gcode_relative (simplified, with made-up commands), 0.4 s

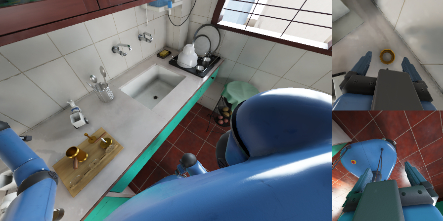R 175 -211 648, 0 0 -100, 0 -100 0, 94. L 674 595 905, 23 60 -77, 93 -36 0, 88. Base. Camera 95 -36 1503, 52 -29 -80, -48 -88 0

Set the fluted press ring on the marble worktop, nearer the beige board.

T1 G91 G1 X0.5 Y0.0 Z-5.2
T2 G91 G1 X0.2 Y-0.2 Z-4.6
